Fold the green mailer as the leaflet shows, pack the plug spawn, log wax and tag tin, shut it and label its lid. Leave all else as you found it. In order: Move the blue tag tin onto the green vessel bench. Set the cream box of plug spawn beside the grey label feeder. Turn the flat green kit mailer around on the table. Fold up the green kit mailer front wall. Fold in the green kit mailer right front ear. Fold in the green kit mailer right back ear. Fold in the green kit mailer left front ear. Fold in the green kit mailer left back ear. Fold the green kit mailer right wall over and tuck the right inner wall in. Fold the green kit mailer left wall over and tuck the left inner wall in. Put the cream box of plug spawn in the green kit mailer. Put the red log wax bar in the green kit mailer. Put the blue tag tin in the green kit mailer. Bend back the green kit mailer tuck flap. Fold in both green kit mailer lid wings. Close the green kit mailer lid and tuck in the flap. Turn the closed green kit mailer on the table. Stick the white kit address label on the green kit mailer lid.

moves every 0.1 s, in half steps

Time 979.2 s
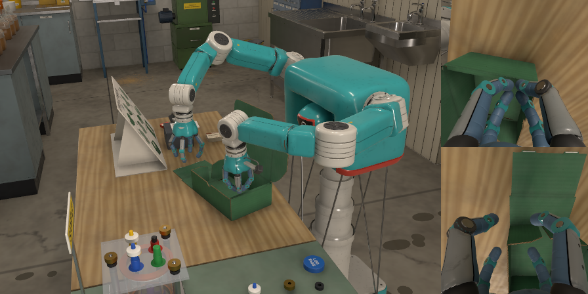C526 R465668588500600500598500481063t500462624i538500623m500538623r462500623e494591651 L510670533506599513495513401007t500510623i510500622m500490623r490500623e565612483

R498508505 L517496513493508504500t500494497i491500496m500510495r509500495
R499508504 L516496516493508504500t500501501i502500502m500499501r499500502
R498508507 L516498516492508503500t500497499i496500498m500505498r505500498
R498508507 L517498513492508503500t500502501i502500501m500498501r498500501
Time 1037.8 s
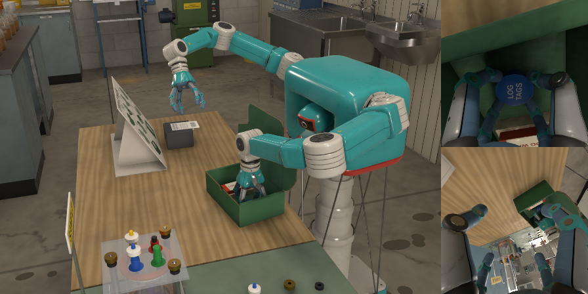C526 R468635616522582447554445436097t500445623i555500623m500555623r445500623e500590703 L518692544500600500445500416049t500531623i531500623m500469623r469500623e560621488

Lt500502500i502500500m500498500r498500500
Lt500503500i503500500m500497500r497500500
Lt500504500i504500500m500496500r496500500
Lt500506500i507500500m500493500r494500500
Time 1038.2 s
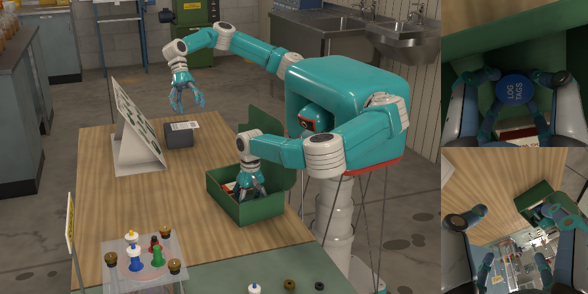C526 R468635616522582447554445436097t500445623i555500623m500555623r445500623e500590703 L518692544500600500445500416056t500535623i534500623m500465623r465500623e560621488

Lt500505500
Li504500500m500496500
hold
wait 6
L500492500
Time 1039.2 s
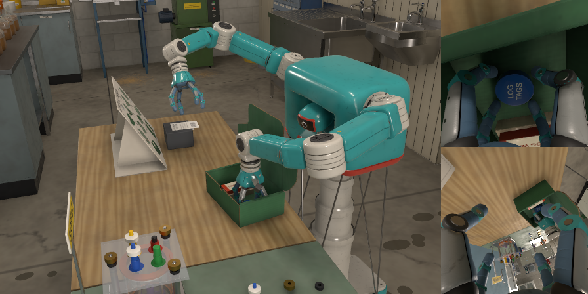C526 R468635616522582447554445436097t500445623i555500623m500555623r445500623e500590703 L518692544500600500445500416065t500539623i539500623m500461623r461500623e560621488

L502458499
L503422501
L503404501e504444499
L500404500e504442499
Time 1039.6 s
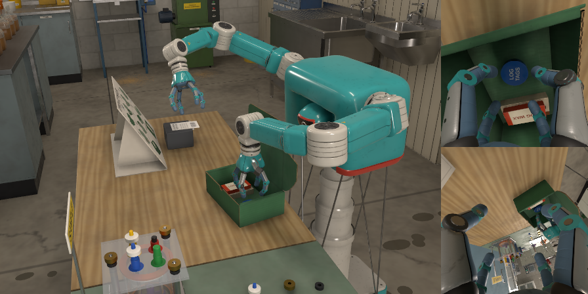C526 R468635616522582447554445436097t500445623i555500623m500555623r445500623e500590703 L518676544500600500445500416065t500539623i539500623m500461623r461500623e561613487

L485412488501496496500
L467426471502492489500t500496500i496500500m500504500r504500500
L443452450506486481500t500488500i488500500m500512500r512500500
L425476435509484476500t500488500r512500500
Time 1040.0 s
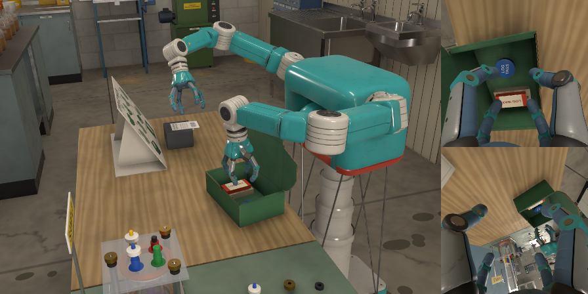C526 R468635616522582447554445436097t500445623i555500623m500555623r445500623e500590703 L511664538508600502451506413058t500535623i536500623m500464623r464500623e560606488

L424490433509484476500t500489500i488500500m500512500r512500500
L430494437505484479500t500497499i495500499m500504499r505500499
L445494451503486484500t500498500i498500500m500502500r502500500
L474496475502492493500t500498499i498500499m500502499r503500499
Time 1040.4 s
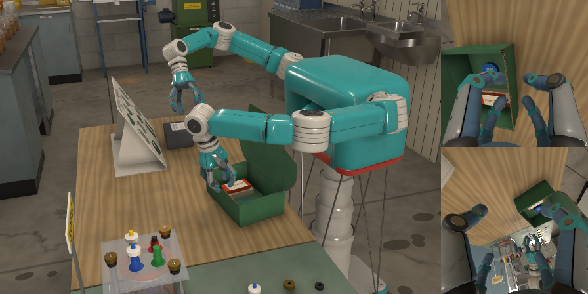C526 R467635616522582447554445436097t500445623i555500623m500555623r445500623e500590703 L496662525524597509463518409039t500526623i526500623m500473623r474500623e552609497

L496498493t500494499i493500498m500507498r507500498
Lt500501500i499500500m500500501r501500500
Lt500498499i495500499m500504499r504500499
Lt500501501i502500501m500498501r499500501 B496500502
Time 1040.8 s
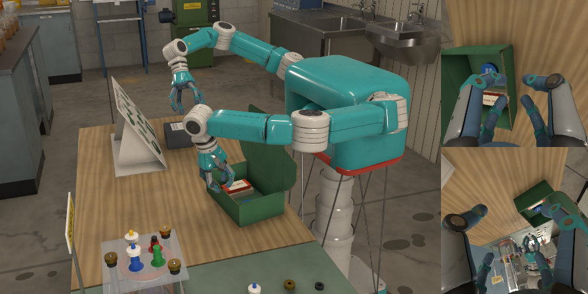C526 R468635616522582447554445436097t500445623i555500623m500555623r445500623e500590703 L496663524524597510464518409034t500523622i522500622m500476622r478500622e552609498

Lt500496499i496500499m500504499r504500499 B485500508
Lt500493498i492500497m500509497r509500497 B471500517
Lt500501501i502500501m500499501r498500501 B461500523
R507494502 L507492502 B461500523
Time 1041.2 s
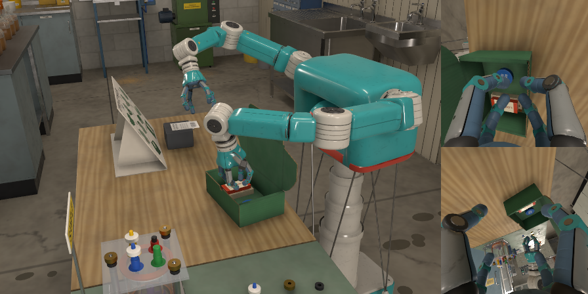C526 R480635617524582448556445438097t500445623i555500623m500555623r445500623e507590704 L512662526523597510467518407027t500520622i519500621m500480622r482500621e566609501

R499498498 Lt500505502 B471501521
R495500498 Lr496500501 B486502514
L493504498
hold
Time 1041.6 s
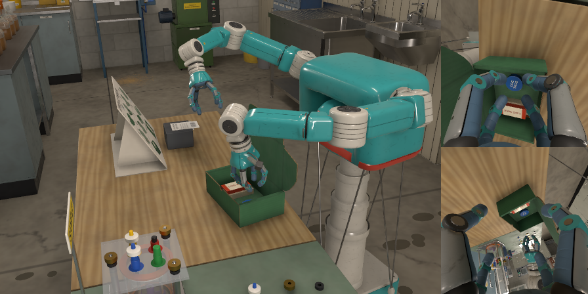C526 R484635614526582449558445440097t500445623i555500623m500555623r445500623e511590704 L518663525523597511470518406034t500524623i524500623m500476623r476500623e577609503

hold
R508494504
hold
hold
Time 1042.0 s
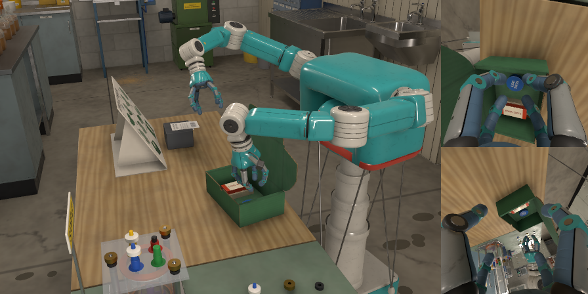C526 R485635615525582449558445440097t500445623i555500623m500555623r445500623e511590703 L519662525523597511470518406035t500524623i524500623m500476623r476500623e577609503

hold
hold
hold
R523496494485486512500 L501536496500502500500t500499500i499500500m500501500r501500500 B500500500
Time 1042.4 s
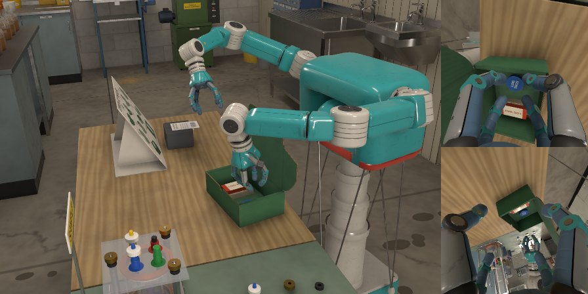C526 R485635614525582448559445441097t500445623i555500623m500555623r445500623e510590703 L519663525523597511470518406035t500524623i524500623m500476623r476500623e577609503

R549496487469474521500 L502572493
R559494488464470525500 L503578497502502499500
R557494487464468525500 L500564500t500496500i496500500m500504500r504500500
R555496487464468525500 L500540500t500495500i495500500m500505500r505500500
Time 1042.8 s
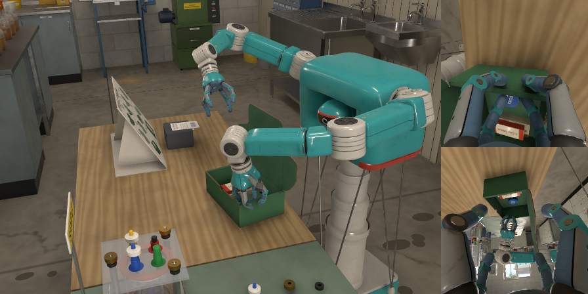C526 R497634611525571434580446473097t500445623i555500623m500555623r445500623e513593712 L519679524524596512469519407030t500521623i522500623m500478623r478500623e577617503

R557496487464468525500 Lt500495500m500505500r505500500
R557494487464468525500 Lt500495500i495500500m500505500r505500500
R556494485464468525500 Lt500495500i495500500m500505500r505500500
R556496485464468525500 Lt500495500i495500500m500505500r505500500
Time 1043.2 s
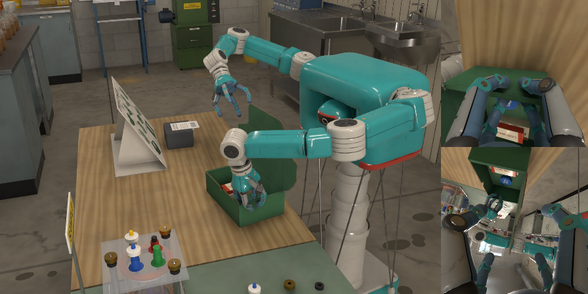C526 R509634607530557423592460506097t500445623i555500623m500555623r445500623e515598717 L519680524524596512469519407019t500516624i516500623m500484623r484500623e577618503

R554496486464470525500 Lt500498500i495500500m500505500r505500500
R554496486464470525500 Lt500500499i495500500r506500500
R552496486468470524500 Lt500498499i499500499m500502499r502500499
R533496491480480515500 Lt500487494i485500491m500516491r516500491
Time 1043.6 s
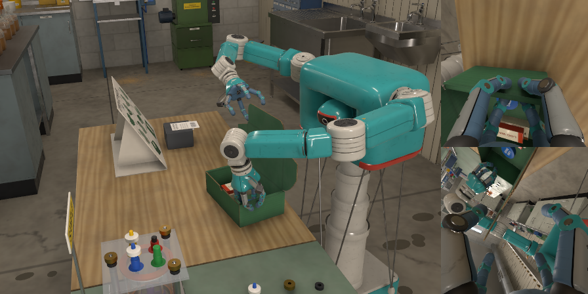C526 R520633603538543418592482534097t500445623i555500623m500555623r445500623e514605718 L519680524523596512469519407017t500515623i515500624m500485624r486500624e577618503

Lt500478487i472500480m500529480r528500479
R503498501498500501500 Lt500473481i465500471m500536470r535500470
Li467500473m500534472
Lr533500472
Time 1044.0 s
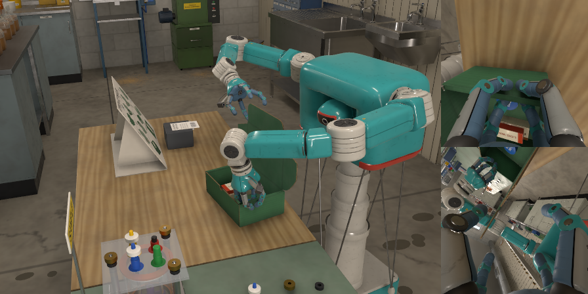C526 R520633603539542418592483535097t500445623i555500623m500555623r445500623e514607719 L519680524524596512469519407011t500511622i512500622m500488622r488500622e577618503

R503498497 Lt500476483
R511508477
R520520455500498500500
R525526445501498497500
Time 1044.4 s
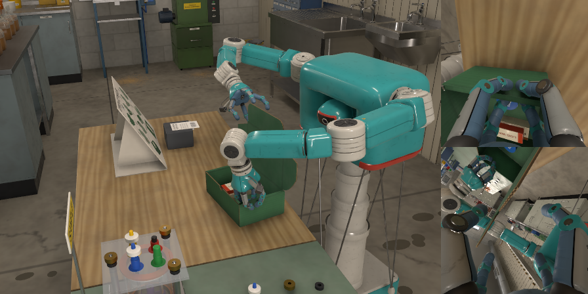C526 R522635598539542418592483535097t500445623i555500623m500555623r445500623e511608714 L519680524524596512469519407011t500511622i512500622m500488622r488500622e577618503

R525524445t500507500i497500500m500496500r503500500
R524520452501502497500i496500500m500495500r504500500
R522514459502502495500r504500500
R514504474506506487500t500502500i496500500m500496500r504500500
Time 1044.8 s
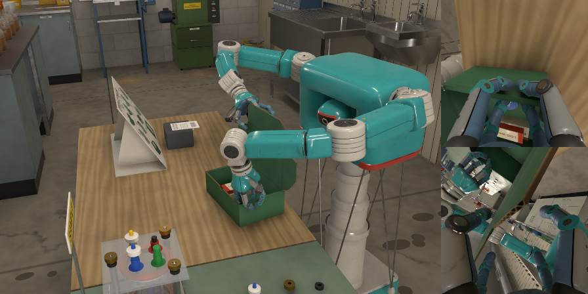C526 R527641587540542419592480535087t500451623i552500623m500551623r448500623e506609703 L519680524524596512469519407011t500511622i512500622m500488622r488500622e577618503

R507494489509510482500t500499500i496500500m500495500r504500500
R503488497510512480500t500510499i481500498m500481498r519500498
R504488499511512477500t500501500i495500500m500495500r505500500
R501486496515512469500t500499500i502500500m500504500r498500500
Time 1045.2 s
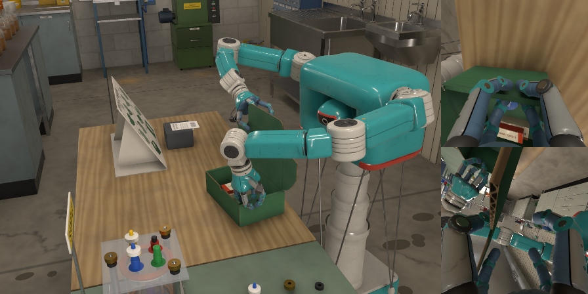C526 R528639585540542419589461524072t500455623i541500623m500540623r459500623e505606701 L519680524524596512469519407011t500511622i512500622m500488622r488500622e577618503

R497482492519514464500t500496500i507500500m500508500r493500500
R495480491522516459500t500498500i505500500m500506500r494500500
R492482490525516455500t500501500i501500500m500501500
R488484489528516452500t500503500
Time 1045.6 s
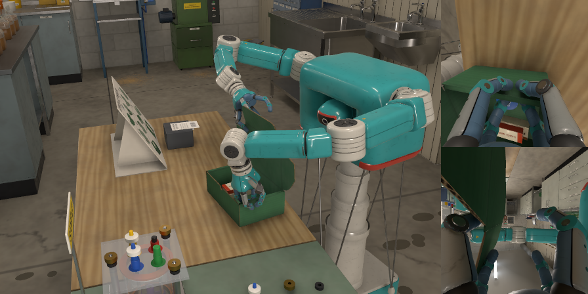C526 R526636583544542421574433505086t500448623i548500623m500547623r455500623e505602698 L519680524524596512469519407010t500511622i512500622m500488622r488500622e577618503

R485486488529518450500t500502500i497500500m500497500r499500500 L502496499498500501500
R483490487534520444500t500514499i484500498m500484498r515500497
R478494486539522440500t500526496i468500492m500468492r530500491
R476502487540522438500t500535492i459500485m500459485r539500484
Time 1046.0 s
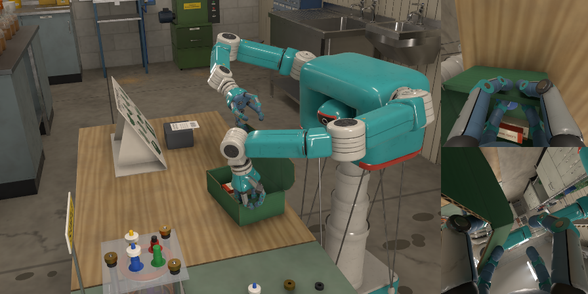C526 R521634580549542424540411477055t500460622i528500620m500528620r475500619e504599692 L519680524523597511469519407010t500511622i512500622m500488622r488500622e577618503

R477506489541522440500t500535489i464500483m500464483r534500483
R480512492541522441500t500528489i475500487m500475487r524500488
R482510491541524441500t500520492i488500496m500488496r511500497
R484512495542524443500i492500499m500491499r508500499
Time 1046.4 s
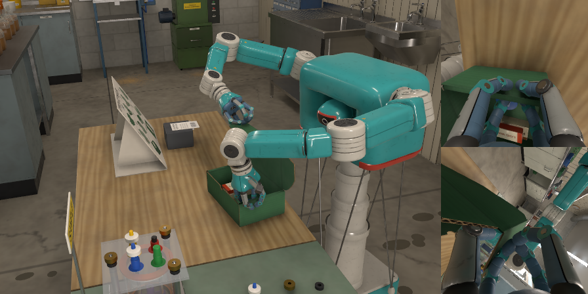C526 R517637578555542428495415447013t500481618i506500613m500507612r496500612e503598686 L519680524524597511469519407010t500511622i512500622m500488622r488500622e577618503

R485512499542524445500t500515494i491500498m500489498r509500498
R488514502544526445500t500511497i494500499m500493499r506500499
R492514503541524448500t500505499i500500501m500498501r499500502
R495508504527516467500t500502500i504500502m500502502r495500503
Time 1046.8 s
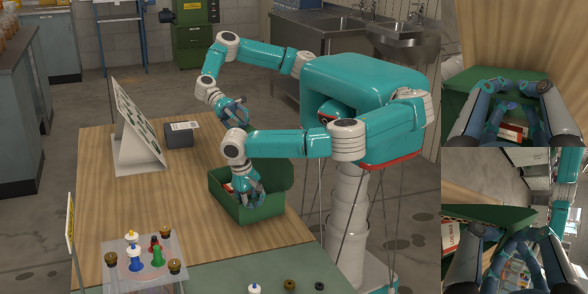C526 R514640577559541430457442430014t500482620i507500616m500509617r497500615e503596681 L519680524524597511468519407010t500511622i512500622m500488622r488500622e577618503

R499502503511508488500t500499501i507500504m500505503r491500505
Rt500498501i508500504m500506503r489500506
Rt500498501i508500504m500507503r487500506
Rt500498500i507500502m500507502r487500505
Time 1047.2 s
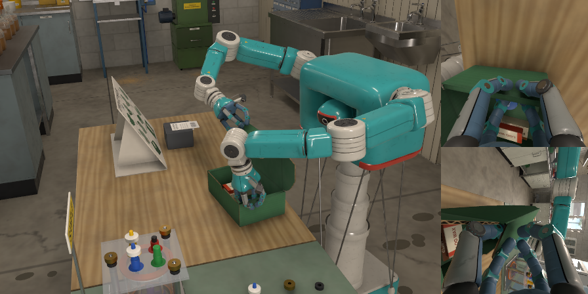C526 R514640578559541430455445430024t500478622i515500621m500515620r492500618e503596681 L519680524524597511468519407010t500511622i512500622m500488622r488500622e577618503

R501504504511506488500m500505502r489500504e502490495
R499510504529516469500t500500501i504500501m500504502r490500504
R499516504541522454500t500499501i503500502m500504502r493500504
R499516504546524448500t500505498i496500499m500496499r500500501
